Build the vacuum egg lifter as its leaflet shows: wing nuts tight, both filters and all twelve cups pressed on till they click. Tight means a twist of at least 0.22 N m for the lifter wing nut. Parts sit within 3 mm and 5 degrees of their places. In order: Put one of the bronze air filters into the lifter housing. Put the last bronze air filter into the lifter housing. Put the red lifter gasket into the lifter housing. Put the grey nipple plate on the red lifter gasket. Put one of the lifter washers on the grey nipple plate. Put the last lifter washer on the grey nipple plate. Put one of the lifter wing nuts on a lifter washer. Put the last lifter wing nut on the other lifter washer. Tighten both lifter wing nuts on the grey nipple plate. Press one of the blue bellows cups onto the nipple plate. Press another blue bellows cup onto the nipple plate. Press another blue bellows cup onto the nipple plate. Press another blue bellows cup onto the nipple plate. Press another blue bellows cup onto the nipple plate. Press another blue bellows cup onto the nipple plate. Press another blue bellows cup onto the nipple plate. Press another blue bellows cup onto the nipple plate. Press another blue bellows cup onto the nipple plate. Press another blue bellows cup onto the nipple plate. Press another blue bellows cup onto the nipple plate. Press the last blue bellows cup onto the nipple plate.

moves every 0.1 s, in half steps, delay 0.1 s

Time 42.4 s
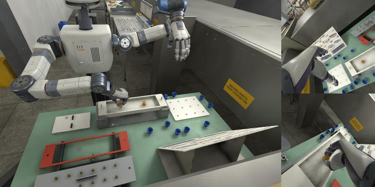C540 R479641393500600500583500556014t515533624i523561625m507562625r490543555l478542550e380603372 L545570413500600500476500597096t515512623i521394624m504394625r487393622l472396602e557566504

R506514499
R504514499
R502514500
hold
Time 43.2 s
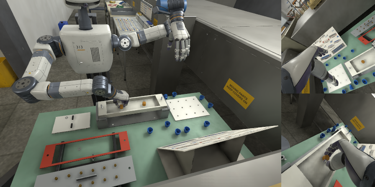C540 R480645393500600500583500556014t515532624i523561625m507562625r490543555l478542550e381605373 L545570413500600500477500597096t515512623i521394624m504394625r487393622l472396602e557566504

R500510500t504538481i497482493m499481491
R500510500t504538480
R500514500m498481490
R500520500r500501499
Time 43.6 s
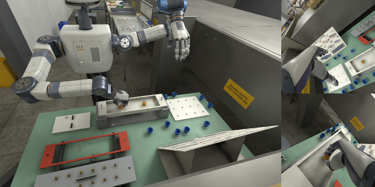C540 R480645393501600500583499556012t515533624i524560625m508562625r490543557l478542551e380605373 L545570413500600500476500597096t515512623i521394624m504394625r487393622l472396602e557566504

R500526500t505538480
R502530500
R502528500i496482492
hold
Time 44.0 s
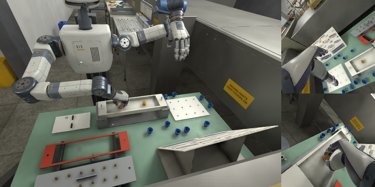C540 R480646393501600500583499556012t514533623i524559624m507561624r490543556l478542551e380606373 L544570413500600500477500597096t515512623i521394624m504394625r487393622l472396602e557566504

hold
R501528498
hold
R501520498t503521493i499491497m499490496
R501506498t500501500i500499500m500499500
R501500498t500498500i500502500m500502500
Rt500496500i500504500m500504500
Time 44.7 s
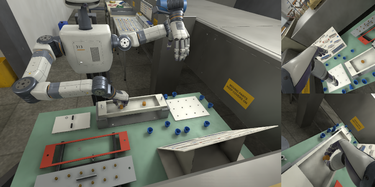C540 R480646393501600500583499556013t514532624i523559625m507561624r490543556l478542551e380606373 L544570413500600500477500597096t515512623i521394624m504394625r487393622l472396602e557566504

Rt500493500i500507500m500507500r500499502l500499501
R498500500t501494500i500508500m500507500r500498505l500500503
Rt501497500i501505500m500503500r500499504l500499504
R500498500t501495500i501506500m500505500r500497504
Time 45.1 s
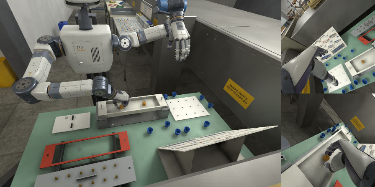C540 R480646393500600500583500556028t514525624i523567625m507568625r490542558l478541552e380606373 L545570413500600500477500597096t515512623i521394624m504394625r487393622l472396602e557566504

R500486500t501488501i501512501m500512501r500498504l501497504
R498468499l501498503
R489444490500502500500r500500502l501499503e492464492
R475430479500504500500r500500502
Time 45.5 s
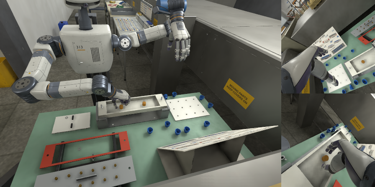C540 R480643393500600500583500556049t515515625i524579626m507579625r490539564l479539557e380604373 L545570413500600500476500597096t515512623i521394624m504394625r487393622l472396602e557566504

R449446457500506500500
R426476437500510500500r500501501l500500501
R412502424500512500500r500501501
R410514423500512500500e413508504
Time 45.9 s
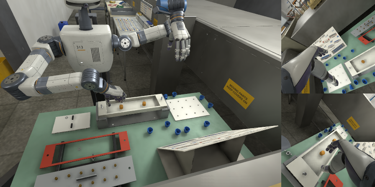C540 R471633385500600499585500552054t515512625i524581626m507581626r490540566l479539559e371599371 L545570413500600500477500597096t515512623i521394624m504394625r487393622l472396602e557566504

R412518422500510502500e414504508
R412518422500510502500
R410518425500512502500
R410518423500512500500
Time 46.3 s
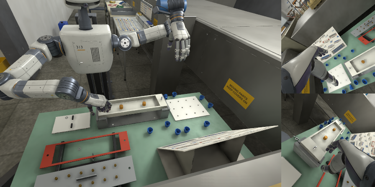C540 R453636370500600500589500546054t515512625i524581626m507581626r490540566l479539560e354600372 L545570413500600500476500597096t515512623i521394624m504394625r487393622l472396602e557566504

R410518423500512500500
R412518424500512500500
R412518424500512502500e447498519
R412516422500510500500e455496517
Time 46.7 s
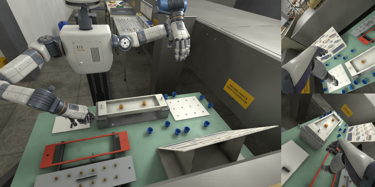C540 R435639355501600500593500538054t515512625i524581626m507581626r490540566l479539560e341603376 L545570413500600500477500597096t515512623i521394624m504394625r487393622l472396602e557566504

R410516423500510500500e461496516
R412518424500512500500
R410518423500512502500
R413522426500512502500
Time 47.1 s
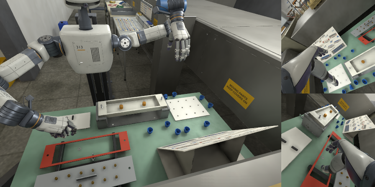C540 R420642341501600500595499532054t515512625i524581626m507581626r490540566l479539560e333602379 L545570413500600500476500597096t515512623i521394624m504394625r487393622l472396602e557566504

R428538439500510500500
R446554453
R471556474498504500500
R491542490
